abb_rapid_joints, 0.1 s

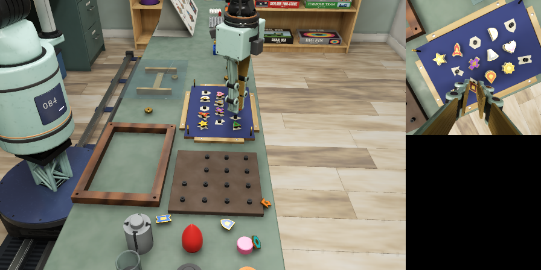R joints -6 41 101 0 38 17, 809 86 63, 0 0 -100, 19 98 0, 17. Torso joints 16. Base. Camera 1082 -745 589, -33 73 -60, 91 42 0
MoveAbsJ [-6.3,41.0,101.3,0.0,37.7,17.4], vmax, fine, tool0;
g_MoveTo 17.0;
Set_torso [16.5];
Set_base [0.0,0.0,0.0];

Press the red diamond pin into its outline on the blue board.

MoveAbsJ [-6.3,41.0,101.4,0.0,37.6,17.7], vmax, fine, tool0;
g_MoveTo 0.0;
Set_base [0.0,-0.1,0.0];
